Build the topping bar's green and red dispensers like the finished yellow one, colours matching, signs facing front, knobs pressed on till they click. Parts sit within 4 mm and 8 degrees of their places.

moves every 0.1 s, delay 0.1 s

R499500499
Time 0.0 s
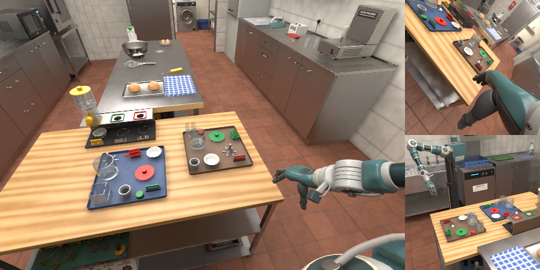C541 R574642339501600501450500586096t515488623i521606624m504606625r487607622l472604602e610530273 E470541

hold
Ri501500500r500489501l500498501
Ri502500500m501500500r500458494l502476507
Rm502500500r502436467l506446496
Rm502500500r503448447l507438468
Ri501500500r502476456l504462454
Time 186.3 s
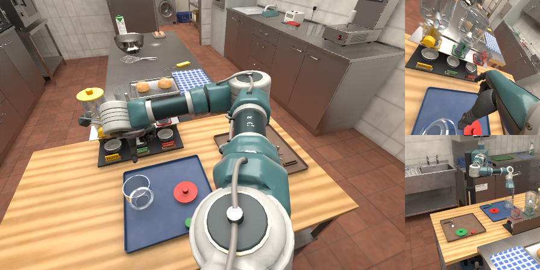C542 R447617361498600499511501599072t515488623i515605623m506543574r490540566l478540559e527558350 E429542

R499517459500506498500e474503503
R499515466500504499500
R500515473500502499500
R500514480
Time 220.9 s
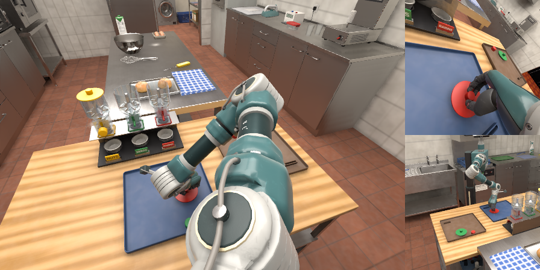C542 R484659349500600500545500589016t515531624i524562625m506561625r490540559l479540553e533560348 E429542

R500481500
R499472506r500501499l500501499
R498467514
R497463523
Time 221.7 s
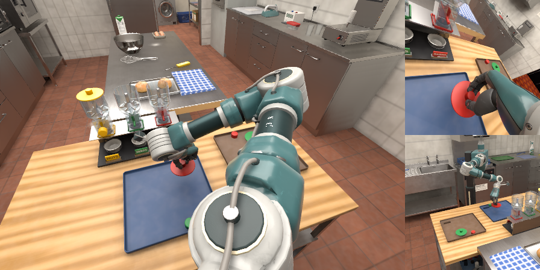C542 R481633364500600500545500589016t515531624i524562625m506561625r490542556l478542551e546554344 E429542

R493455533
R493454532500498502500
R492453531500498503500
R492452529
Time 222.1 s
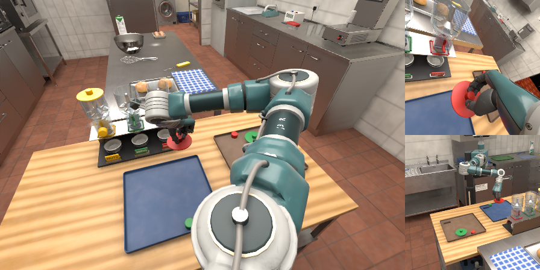C542 R479615378498600499543502590016t515531624i524562625m506561625r490542556l478542551e550554341 E429542

R491452528500499501500
R489451527500499501500
R488452527
R486455530t503516495i498492498r499501500
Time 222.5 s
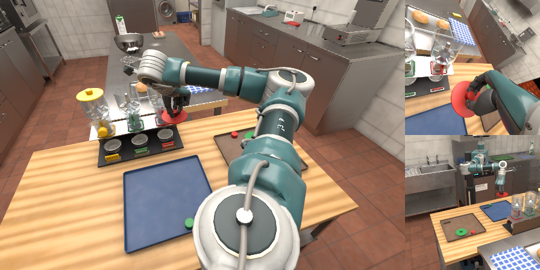C542 R475595390496600498542504591016t515531624i524562625m506561625r490542556l478542551e546554343 E429542

R484459533501501500500t503518494i498491497m500493497
R480467538t503519494i498490497
R477475541502501499500t503520493i498488496m499492497
R476485541502501498500
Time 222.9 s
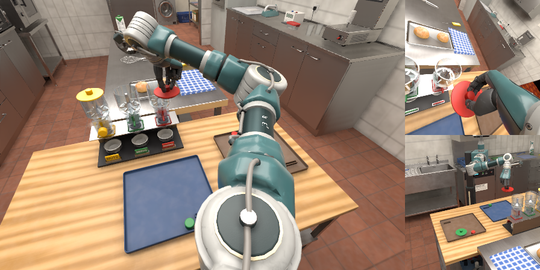C542 R467579405496600498543504590015t516532624i524563625m506561625r489543556l478542551e533554348 E429542

R476493539503501498500
R479501534503501498500e458496503
R483505529503502498500e464496500
R488510520e473498500
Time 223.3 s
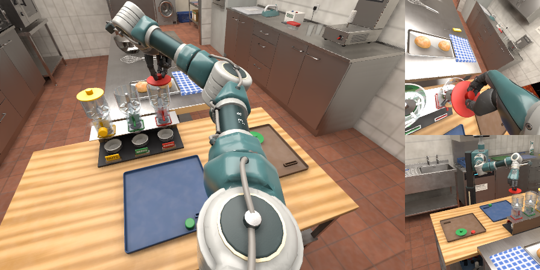C542 R458578421499600499544502590015t516532624i524563625m505560625r489543556l478542551e514554351 E429542

R493513512502501499500
R498509506
R500503501
hold
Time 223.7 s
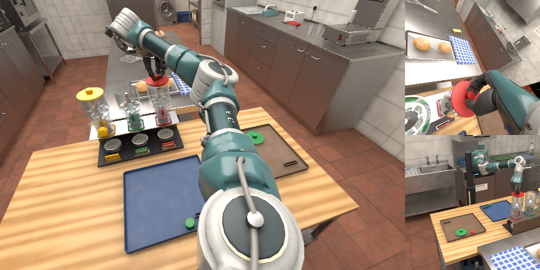C542 R455581426500600500545500589015t516532624i524563625m505560625r489543556l478542551e507553350 E429542

hold
hold
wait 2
Rt501519493
hold
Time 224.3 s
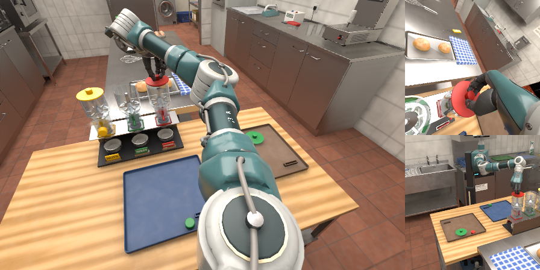C542 R455581426500600501545499589015t516532624i524563625m505560625r489543556l478542551e507553350 E429542

hold
R501500497
R500501497499500501500
R500503497499500502500
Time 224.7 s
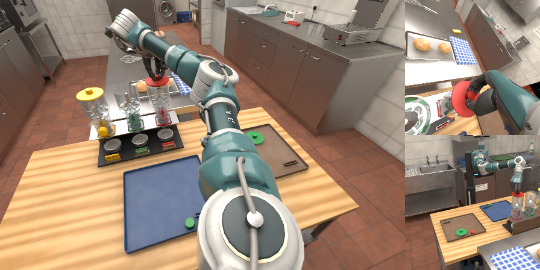C542 R455582426500600501545500589015t515532624i524563625m505561625r489543556l478542551e507553351 E429542

R500504497
R501504498
R501503498
R501503498
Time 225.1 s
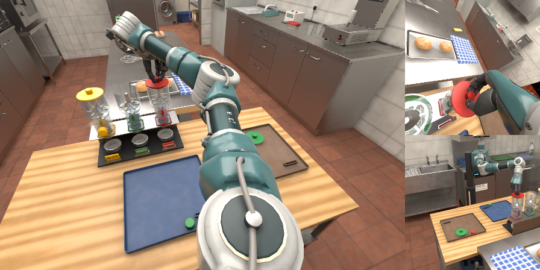C542 R455584426498600500545501589015t515532624i524563625m505561625r489543556l478542551e507554351 E429542

R501503498
R501503498
hold
hold
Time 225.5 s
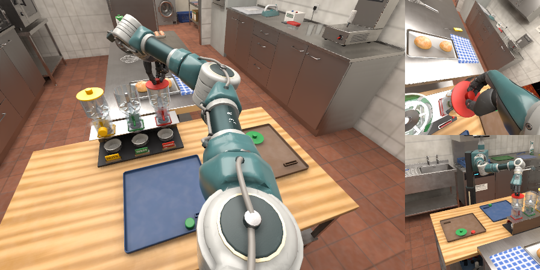C542 R455585426498600500545501589015t515532624i524563625m505561625r489543556l478542551e508554351 E429542

hold
R501500498t501510497i499494498m500496498
Rt500501500i500499500m500499500
Rt500499500i500501500m500501500
Rt500499500i500502500m500502500
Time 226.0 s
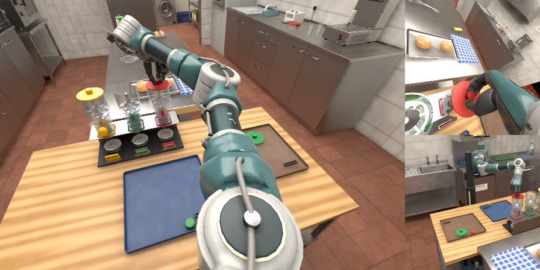C542 R455586426498600500545501589016t515531624i524563625m505561625r489543556l478542551e508554351 E429542

Rt500499500i500502500m500503500
R501498498t500498500i500503500m500503500
R501490498t500495500i500504500m500506500r500499502l501498502
R503482498t500497500i499502500m500503500l501498503
R515483498t500495500i499504500m501506500r500498506l501497504
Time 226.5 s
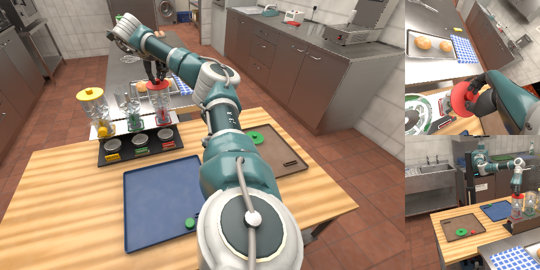C542 R455583426498600500545501589026t515527624i524568625m505566625r490542557l478541552e508554350 E429542

R529490498t500496500r500500504l500499505
R545498498i500503500r500499503
R553503497r500500502l500501503
R556507496r500500502l501500502
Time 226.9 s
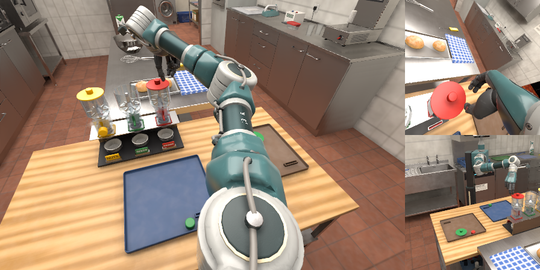C542 R469580426499600500545501589034t515523624i524571625m506571625r490541562l478539557e517554350 E429542

R556508496499500499500r500500502
R555511496r500500502
R554514497l500500501
R554520496500500499500r500500502
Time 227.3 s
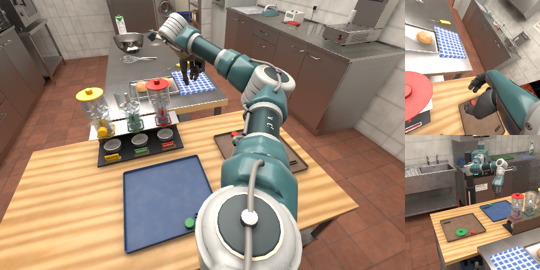C542 R491585425499600499545501589034t515522624i524571625m506571625r490541565l479539559e537554346 E429542

R552525495
R546532493
R541538493499501500500e527502485
R539541495e522504486
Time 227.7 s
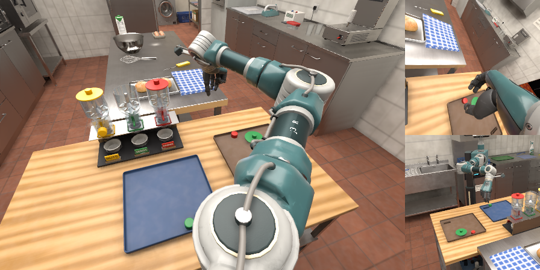C542 R511597423500600499545500589034t515522624i524571625m506571625r490541566l478539560e554553339 E429542

R539540497500500500500e519502487
R542539498e517501488
R543537499e514501489
R543536500501500500500e512502490
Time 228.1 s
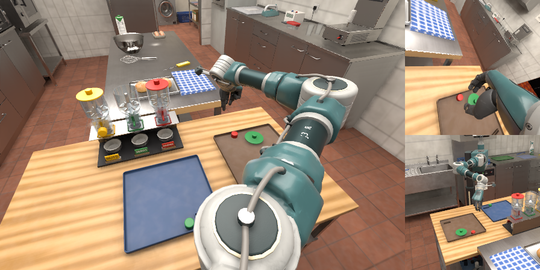C542 R528614423501600499546501589034t515522624i524571625m506571625r490541566l478539560e563554332 E429542

R543536501e510505491
R543535501501500501500
R543535501
R540533501501500500500
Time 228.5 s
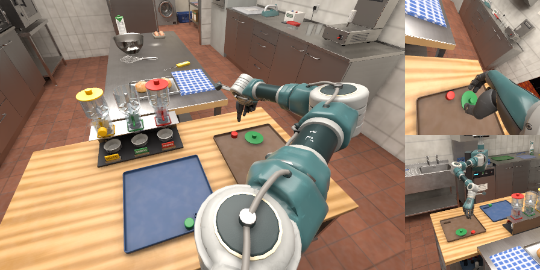C542 R546630424500600500545500589034t515522624i524571625m506571625r490541566l478539560e568555328 E429542

R536530502
R531527501e496513503
R526524501e495515504
R519520500e494512504
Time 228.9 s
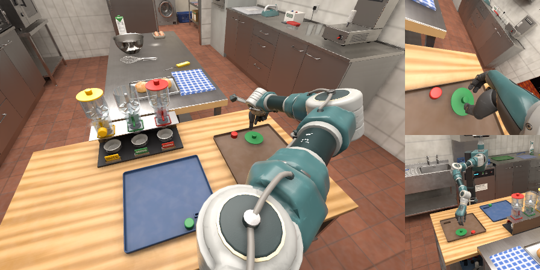C542 R561643425500600500545500589034t515522624i524571625m506571625r490541566l478539560e568558328 E429542

R513516499e494510504
R506509499
hold
hold
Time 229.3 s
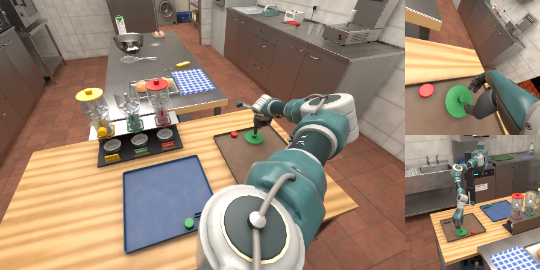C542 R566649425500600500545500589034t515522624i524571625m506571625r490541566l478539560e567561329 E429542

hold
hold
hold
R497500498
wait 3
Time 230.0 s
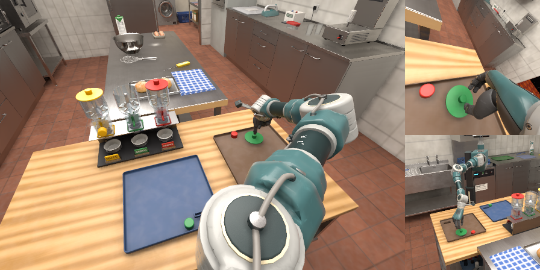C542 R566649425500600500545500589034t515522624i524571625m506571625r490541566l478539560e567561329 E429542

R498505498
R498511499
R498515499
R498516499
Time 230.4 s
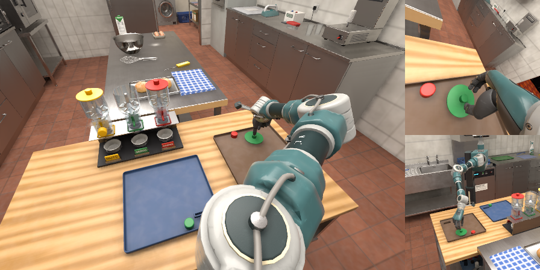C542 R566651425500600500545500589034t515522624i524571625m506571625r490541566l478539560e566562330 E429542

R499515498
R499511498t500502500i500497500m500498500
R499506498t500505500i500495500m500496500
R498503498i500495500m500496500
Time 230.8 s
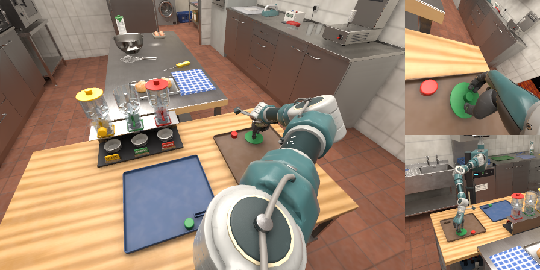C542 R566658425500600500545500589034t515522624i524571625m506571625r490541566l478539560e563565332 E429542

Rt500504500i500495500m500496500
Rt500504500i500495500m500496500
Rt500504500i500495500m500496500
R499499497t500504500i500494500m500496500
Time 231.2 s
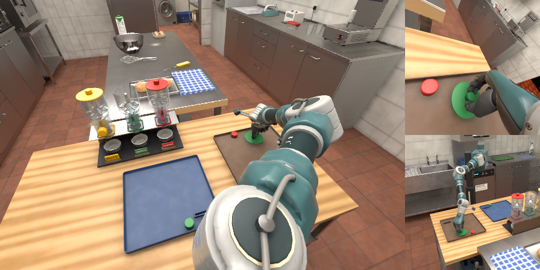C542 R566659425500600500545500589022t515528624i524564626m506566625r490541566l478539560e562566332 E429542

Rt500499500i500499500m500496500
Rm500496500
Rt500504499i499496499m500499500
Rt501514497i499492498m500497498r500500498l500500498
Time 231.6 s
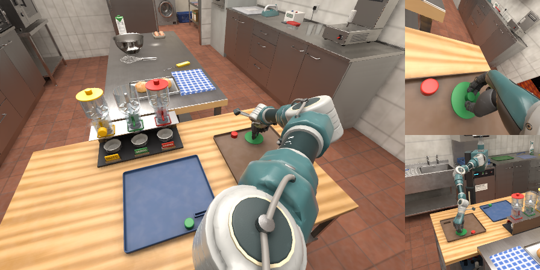C542 R566659425500600500545500589019t515527625i524562626m506561625r490541566l478539560e562566332 E429542

Rt501515496i499492498r500500497l501500497
Rt502516496i499492498m500495498
R499497498i498491497r500500497l501501497
R499490498t502515496m499494498r500500497
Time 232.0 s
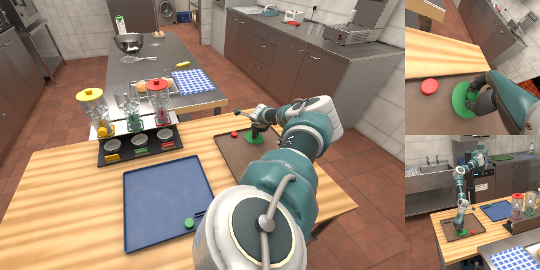C542 R566659425500600500545500589016t515530624i524561626m506562625r490541563l479539557e562566332 E429542

R497481497500499500500l501500498e506495496
R489474494500498499500r500500497l500500498e509490494
R479470491499497498500e508486495
R468467490499496497500t502516495i498490496r500501497l500500498e506485496
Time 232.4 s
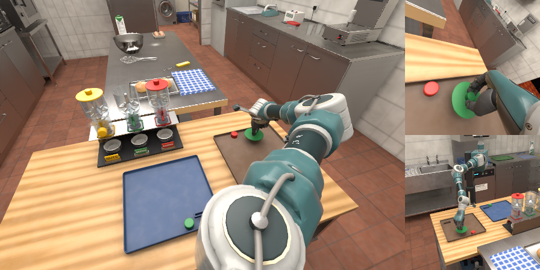C542 R563651424501600500544499590016t515531624i524561626m506561625r490541560l479540554e565562330 E429542

R460465489499495497500t502518494i498489496m500493497r500501497l500501498e505487497
R456464488499495497500t503520493i498488496m500492496l500501498e503489498
R455464487498495497500t503521493r500501498
R455464487499496498500i498487496l500501499
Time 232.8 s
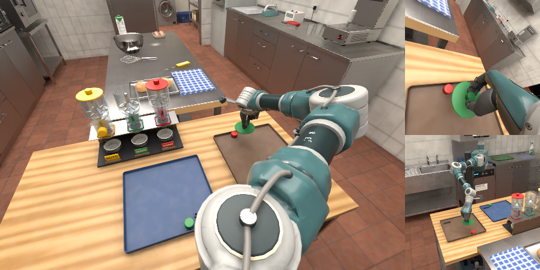C542 R547636420505600499537499593015t515531624i524561626m506561625r490541557l478541552e569556327 E429542

R455465487499496499500r500501499
R455464488499496499500e495498504
R455464489499495499500
R456464490499496499500
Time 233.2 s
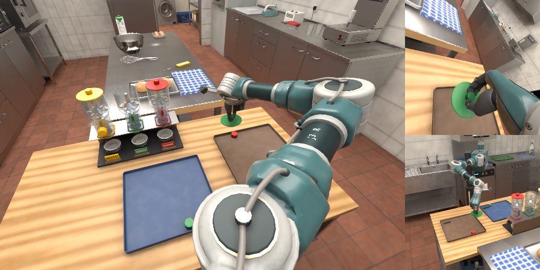C542 R529621416508600499532499595015t515531624i524561626m506561625r490542556l478542551e568552328 E429542

R456464490499496500500
R455465490500497501500
R455464490500497501500e482504515
R455464491500497501500e481506515
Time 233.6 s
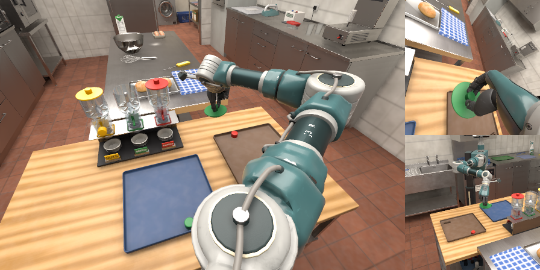C542 R511606412508600499527499596015t515531624i524561626m506561625r490542556l478542551e564551332 E429542

R455464492500497502500
R455465492500497502500
R455464492500497502500
R454465493501498503500
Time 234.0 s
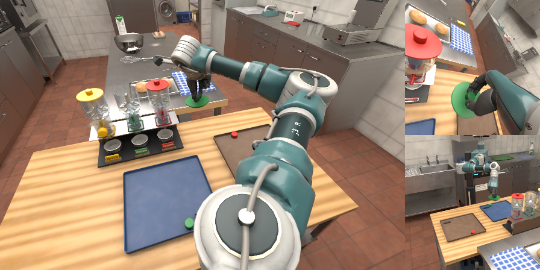C542 R492592409505600499523500597015t515531624i524561626m506561625r490542556l478542551e555553338 E429542

R454467495501499503500
R452470497501499503500
R449474498501499503500
R447480501
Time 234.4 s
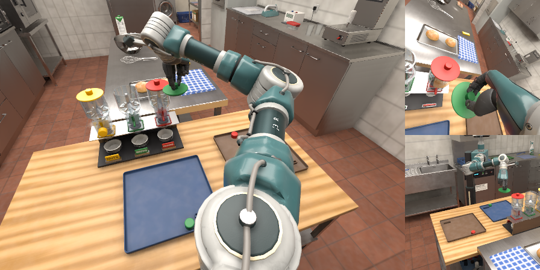C542 R472579407501600500521500598015t515531624i524561626m506561624r490542556l478542551e541554345 E429542

R446485503
R445493507
R446500509
R451505511
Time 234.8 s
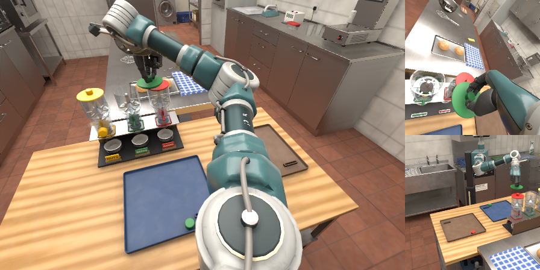C542 R450574410500600500521500598015t515531624i524561626m506561624r490542556l478542551e518554350 E429542

R456508511e452496497
R462510510
R468510508
R476512506
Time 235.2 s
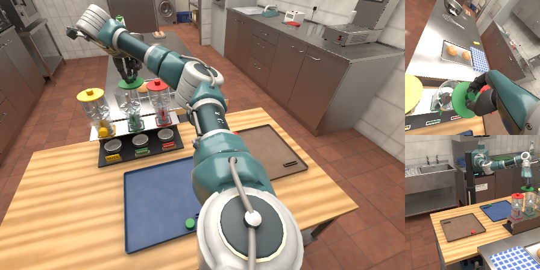C542 R431578415500600500521500598015t515531624i524561626m506561624r490542556l478542551e498553350 E429542

R483511504
R492507502
Rt502520493i497486495m500493497
hold
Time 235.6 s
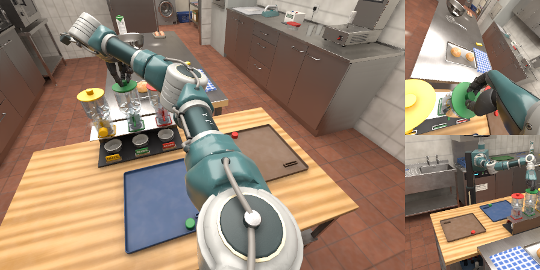C542 R425582417500600500521500598015t515531624i524561626m506561624r490542556l478542551e489554348 E429542

hold
hold
R500499498
R500500498
R499501497501500501500
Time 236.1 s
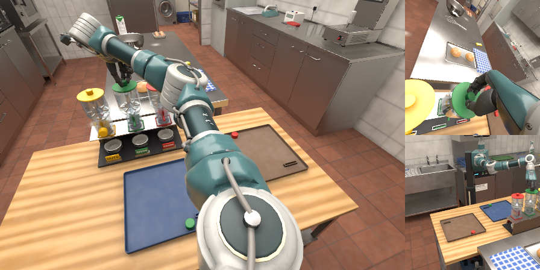C542 R425582417500600500521500598015t515531624i523561626m506561625r490542556l478542551e489554348 E429542

R499502497
R500503497501500500500
R501503498
R501503498
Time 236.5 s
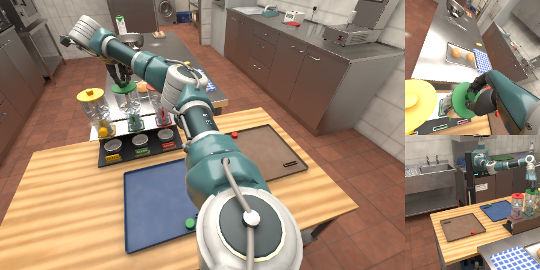C542 R424583417499600501521499598015t515531624i523561626m506561625r490542556l478542551e489555348 E429542

R501503498
R501504498
R501503498
hold
